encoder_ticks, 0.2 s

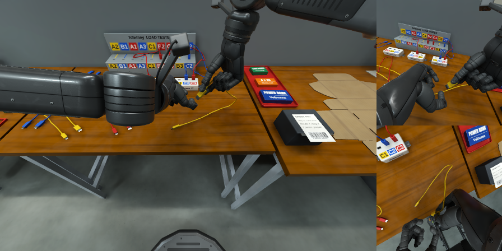R joints 134 23 -107 77 127 -89 114, 541 -50 184, -32 65 -69, 29 -63 -72, 0, tips 15 37 124, 16 55 126, 6 45 63, -10 42 56, -22 42 51. L joints 124 33 -96 126 51 -72 144, 521 -6 166, 30 -64 -70, -91 -42 0, 15, tips 17 -25 106, 17 -68 108, 6 -44 74, -10 -40 66, -21 -39 59. Torso joints 137. Base. Head 0 36. Camera 201 0 424, 65 0 -76, 0 -100 0
3577,2315,826,2919,3490,1033,3348,0,15,37,124,16,55,126,6,45,63,-10,42,56,-22,42,51,3463,2426,952,3478,2630,1226,3687,15,17,-25,106,17,-68,108,6,-44,74,-10,-40,66,-21,-39,59,137,0,0,2048,2048,2457

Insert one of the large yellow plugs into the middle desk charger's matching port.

3578,2325,826,2923,3488,1030,3343,0,16,50,120,18,40,120,6,45,63,-11,42,56,-21,41,52,3465,2424,949,3474,2640,1224,3676,15,17,-25,106,17,-68,108,6,-44,74,-10,-40,66,-21,-39,59,137,0,0,2048,2046,2456
